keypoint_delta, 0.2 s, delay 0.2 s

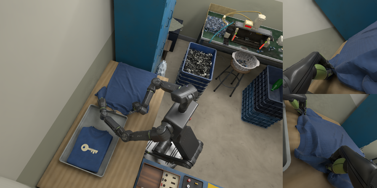R 85 1664 876, -4 100 8, -37 -9 92, 0, tips 15 41 125, 22 53 126, 3 47 125, -12 47 121, -28 49 109. L -221 1664 950, -14 79 60, 17 62 -77, 0, tips 12 -43 124, 22 -49 125, 3 -52 126, -12 -47 122, -28 -48 109. Base. Camera 2490, 8 84 53, 100 -9 0

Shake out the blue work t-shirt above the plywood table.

R528502477499500499499500499t505536481i497476490m502491495 L500501496500499500500499500t508466482i496520491m502512494 B500500500
